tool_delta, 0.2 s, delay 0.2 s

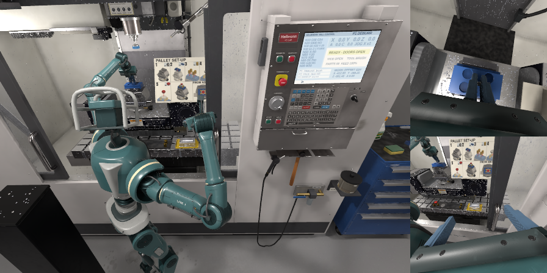R -42 433 795, -12 40 91, 96 -17 20, 110. L -545 470 1476, 1 87 49, 100 0 -1, 7. Base. Camera 1886, -2 55 83, 100 3 0

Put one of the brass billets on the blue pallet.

R500500500 L500500500500501500517 B500500500
